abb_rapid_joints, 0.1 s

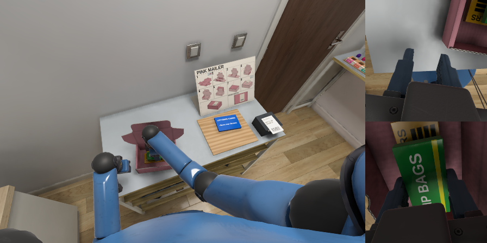R joints -37 22 68 0 -90 -53, 474 76 55, 1 0 -100, 100 0 1, 54. L joints 2 -15 124 1 -97 -2, 382 226 126, 21 0 -98, 0 -100 0, 35. Torso joints 822. Base. Head -8 56. Camera 101 -10 887, 56 -8 -83, -14 -99 0
T_ROB_R: MoveAbsJ [-36.7,22.0,68.4,-0.4,-89.7,-53.0], vmax, fine, tool0;
T_ROB_R: g_MoveTo 53.7;
T_ROB_L: MoveAbsJ [2.5,-14.9,123.8,0.7,-96.8,-2.3], vmax, fine, tool0;
T_ROB_L: g_MoveTo 34.6;
Set_torso [822.5];
Set_base [0.0,0.0,0.0];
Set_head [-8.1,55.6];

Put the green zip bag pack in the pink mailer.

T_ROB_R: MoveAbsJ [-36.5,22.7,64.1,0.0,-86.5,-53.3], vmax, fine, tool0;
T_ROB_R: g_MoveTo 51.6;
Set_base [0.1,-0.1,0.0];
